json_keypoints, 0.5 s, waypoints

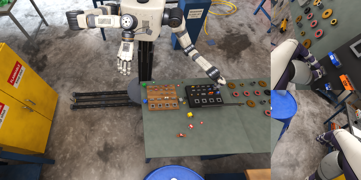R 519 14 1380, 0 0 -100, 100 0 0, 96, tips 15 -12 123, 21 106 124, 4 106 125, -13 107 122, -28 104 102. L 277 653 958, -1 0 -100, 26 -96 0, 0, tips 15 -38 124, 16 -55 125, 6 -43 74, -10 -40 66, -22 -39 60. Base. Camera 1024 182 2019, -48 -14 -86, -22 98 -4
{"right": {"points": [518.3, 13.5, 1500.0, 460.5, 14.1, 1380.0, 576.5, 14.0, 1380.1], "thumb": [15.0, -12.0, 123.1], "index": [21.1, 105.6, 124.2], "middle": [4.0, 106.3, 125.3], "ring": [-12.5, 106.7, 121.6], "little": [-28.1, 104.4, 102.2]}, "left": {"points": [278.0, 653.8, 1078.0, 279.2, 643.8, 958.0, 273.9, 663.1, 958.0], "thumb": [15.2, -37.9, 124.5], "index": [16.2, -54.9, 125.2], "middle": [6.3, -43.4, 74.1], "ring": [-10.0, -40.1, 66.2], "little": [-21.6, -39.1, 60.0]}, "base": [0.0, 0.0, 0.000]}

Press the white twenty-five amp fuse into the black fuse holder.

{"right": {"points": [520.6, 18.7, 1499.7, 462.6, 18.8, 1379.7, 578.6, 18.7, 1379.7]}, "left": {"points": [277.4, 654.0, 1078.0, 279.9, 643.6, 958.1, 274.6, 662.9, 958.0], "thumb": [14.5, -37.6, 124.7], "index": [16.2, -57.0, 126.1], "middle": [5.5, -43.4, 74.3], "ring": [-10.0, -40.2, 66.7], "little": [-21.4, -39.1, 60.2]}}
